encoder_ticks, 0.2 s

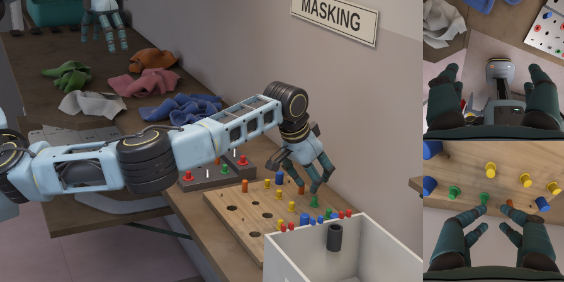R joints 121 64 -116 64 -79 72 92, 594 -515 71, 43 -2 -90, 7 100 1, 21, tips 18 -18 131, 19 19 131, -19 19 131, -19 -18 131. L joints 148 5 -134 51 -27 107 -59, 486 103 271, 0 0 -100, 0 -100 0, 112, tips 19 66 131, 19 -66 131, -19 -66 131, -19 66 131. Torso joints 473. Base. Camera -342 -1242 667, 61 68 -40, 75 -67 0
3430,2778,727,2781,1145,2871,3093,21,18,-18,131,19,19,131,-19,19,131,-19,-18,131,3728,2106,521,2624,1740,3260,1379,112,19,66,131,19,-66,131,-19,-66,131,-19,66,131,473,0,0,2048

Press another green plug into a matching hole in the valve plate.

3407,2761,724,2727,1150,2852,3068,21,18,-18,131,19,19,131,-19,18,131,-19,-18,131,3728,2106,521,2624,1740,3261,1379,112,19,66,131,19,-66,131,-19,-66,131,-19,66,131,472,0,0,2048
